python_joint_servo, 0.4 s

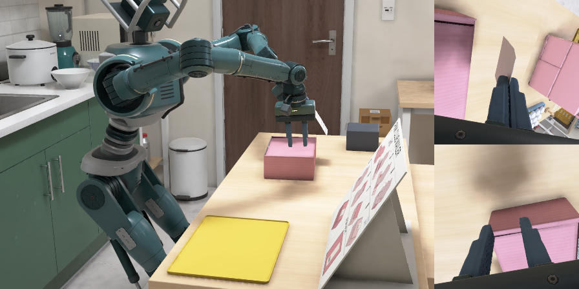R joints 114 29 -121 82 -63 67 -49, 547 -142 133, 7 15 -99, -100 -3 -7, 32. L joints 107 28 -103 105 -119 74 -6, 563 78 192, 67 1 -74, 74 1 67, 0. Torso joints 347. Base. Camera 700 -1853 609, -22 94 -27, 98 22 -2
right.servo_j([1.984, 0.503, -2.108, 1.425, -1.092, 1.170, -0.852])
right.gripper.move(0.032)
left.servo_j([1.873, 0.488, -1.792, 1.825, -2.073, 1.290, -0.103])
left.gripper.move(0.000)
torso.move(0.347)
base.move(0.000, 0.000, 0.000)

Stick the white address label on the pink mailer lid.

left.servo_j([1.863, 0.255, -1.752, 1.813, -2.067, 1.428, 0.089])
